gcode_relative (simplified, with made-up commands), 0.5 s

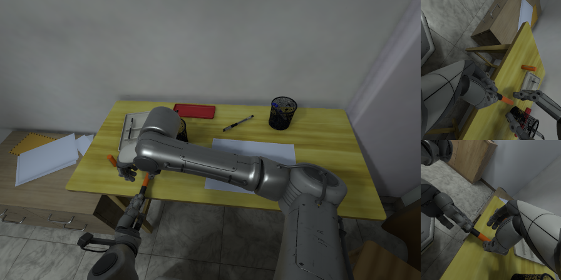R 468 87 74, 0 0 -100, -9 100 0, 39, tips 14 23 134, 25 79 135, 7 79 135, -11 79 131. L 414 87 31, 100 -6 -7, 3 -50 86, 4, tips 17 -38 134, 26 -58 135, 7 -59 136, -11 -46 60. Base. Camera 199 -199 627, 61 14 -78, 16 -99 -6

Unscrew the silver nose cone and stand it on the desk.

T1 G91 G1 X-1.5 Y0.6 Z-34.6 A0.0 B0.0 C0.5 S39.1
T2 G91 G1 X-1.4 Y0.7 Z-17.6 A0.0 B3.0 C-1.7 S0.0
T2 M100 (thumb) -0.1 0.4 0.9
